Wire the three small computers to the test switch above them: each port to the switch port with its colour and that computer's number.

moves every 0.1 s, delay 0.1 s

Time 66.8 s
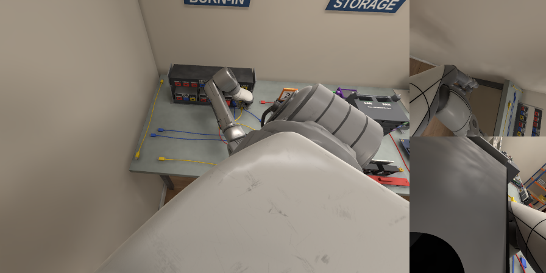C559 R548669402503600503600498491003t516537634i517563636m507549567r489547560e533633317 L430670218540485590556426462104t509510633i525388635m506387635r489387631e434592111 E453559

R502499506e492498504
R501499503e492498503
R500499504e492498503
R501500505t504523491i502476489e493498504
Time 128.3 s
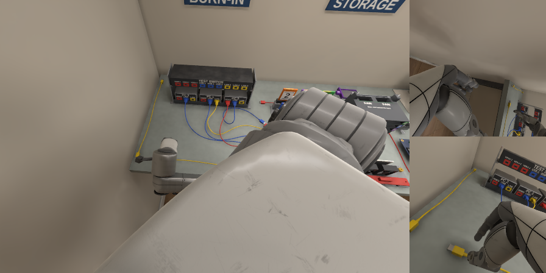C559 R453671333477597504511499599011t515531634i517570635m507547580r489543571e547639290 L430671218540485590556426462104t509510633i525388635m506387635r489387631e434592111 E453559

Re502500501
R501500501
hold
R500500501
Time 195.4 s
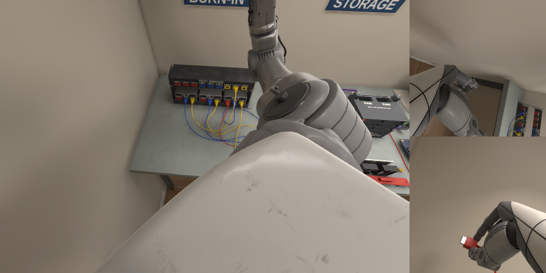C559 R517497421460547579523422558004t517537633i518567634m507549568r488546560e545580369 L430671218540485590556426462104t509510633i525388635m506387635r489387631e434592111 E453559

R453499490501485497500t502532485
R450500487502489498500t502532485
R449502484t502532485
R449503481501498500500t503532485
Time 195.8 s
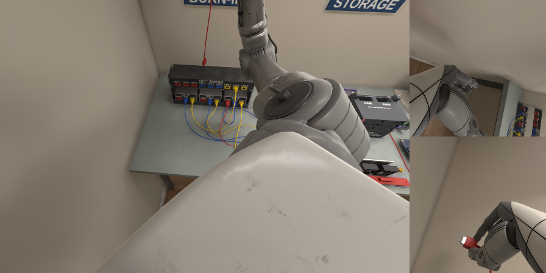C559 R495498417447549569506420560004t517537633i518567634m507549568r488546560e537580370 L430670218540485590556426462104t509510633i525388635m506387635r489387631e434592111 E453559

R450504478501500500500t503532485
R452505477t503532485
R453506475501500500500t503532485
R455508473501501501500t503532485
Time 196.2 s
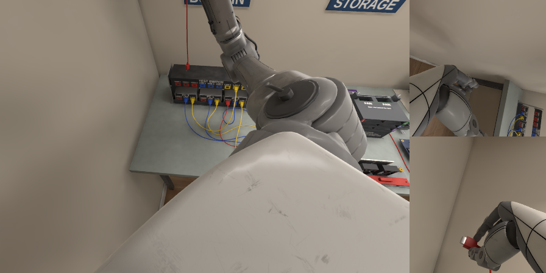C559 R473500408447548570505419559004t517537633i518567634m507549568r488546560e524579370 L430671218540485590556426462104t509510633i525388635m506387635r489387631e434592111 E453559

R457511472501501501500t503532485e470505493
R460516470501500500500t503532485e474508491
R463519468501500500500t503532485e474511488
R467523466501500500500t503532485e475515485
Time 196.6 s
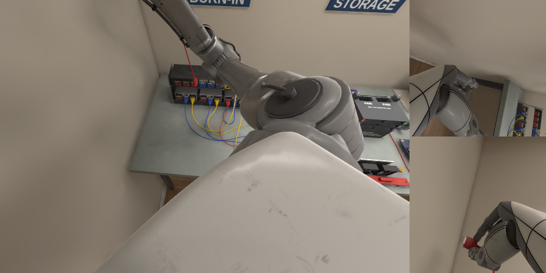C559 R453505396448546572507418557004t517537633i518567634m507549568r488546560e510581367 L430670218540485590556426462104t509510633i525388635m506387635r489387631e435592111 E453559

R472527464501501500500t503532485e478518484
R476530464t503532485e482520483
R480532464501500500500t503532485e486522480
R485534464501501500500t503532485e490524480
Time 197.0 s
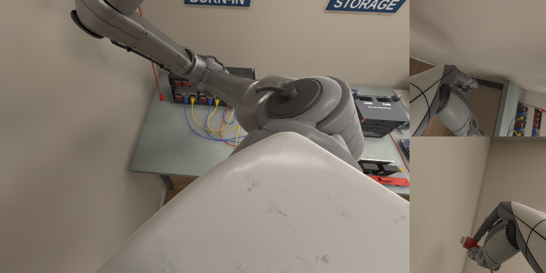C559 R440517381449544573508417556004t517537633i518567634m507549568r488546560e500589360 L430670218540485590556426462104t509510633i525388635m506387635r489387631e435592111 E453559

R489534465t503532485e488530472
R493533468500500500500t503532485e488535465
R495531471500500500500t503532485e491537461
R496528474500501500500t503532485e495532464
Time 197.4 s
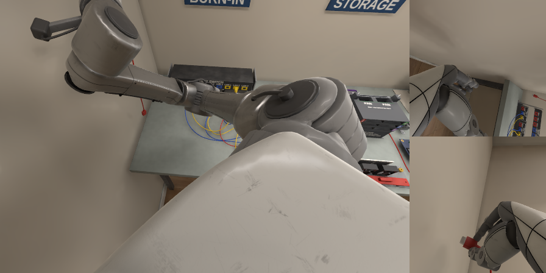C559 R433532365449543575509416554004t517537633i518567634m507549568r488546560e495602348 L430671218540485590556426462104t509510633i525388635m506387635r489387631e435592111 E453559

R497525478t503532485e500523474
R498522481500501500500t503532485
R499519484t503532485i505467483
R499515487t503532485
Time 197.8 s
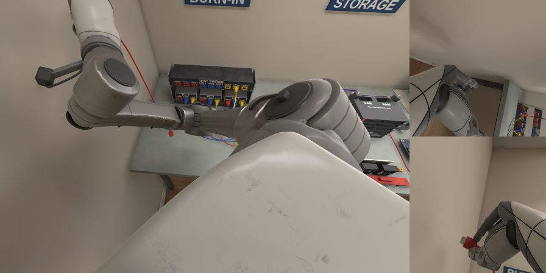C559 R431543354450542576510416553004t517537633i518567634m507549568r488546560e494613336 L430670218540484590556426462104t509510633i525388635m506387635r489387631e435592111 E453559

R499512489t503532485
R500507493t503532485
R501502497t503532485
Rt503532485
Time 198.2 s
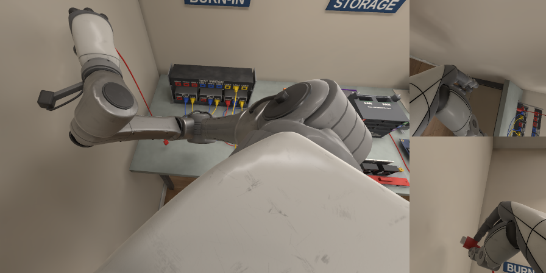C559 R430548349450542576510416553004t516537633i517567634m507549568r488546560e495616332 L430670218540485590556426462104t509510633i525388635m506387635r489387631e435592111 E453559

Rt503532485
Rt503532485
Rt503532485
Rt503532485
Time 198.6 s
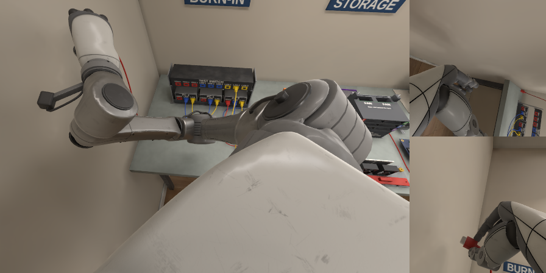C559 R430548349450542576510416553004t516537633i517567634m507549568r488546560e495616331 L430670218540485590556426462104t509510633i525388635m506387635r489387631e435592111 E453559

R503500502501500500500t503532485
Rt503532485
Rt503532485
Rt503532485
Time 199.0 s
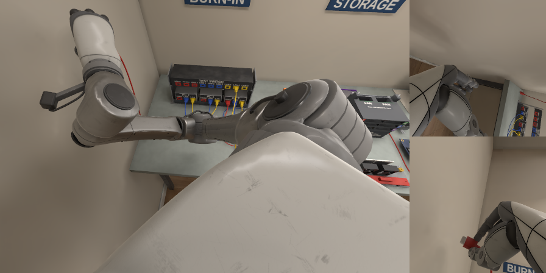C559 R430549350450542576510416553004t516537633i517567634m507549568r488546560e496617332 L430670218540485590556426462104t509510633i525388635m506387635r489387631e435592111 E453559

R502499500t503532485
Rt503532485
Rt503532485
Rt503532485
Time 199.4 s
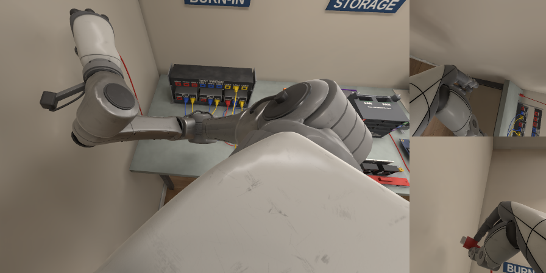C559 R430549350450542576510416553004t517537633i517567634m507549568r488546560e496617332 L430670218540484590556426462104t509510633i525388635m506387635r489387631e435592111 E453559

Rt503531485
Rt503531485
Rt503532485
Rt503532485
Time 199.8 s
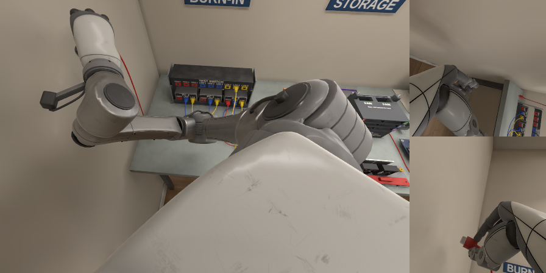C559 R430549350450542576510416553004t516537633i517567634m507549568r488546560e496617332 L430670218540485590556426462104t509510633i525388635m506387635r489387631e435592111 E453559

Rt503532485
Rt503532485
Rt503532485
R502501500t503532485
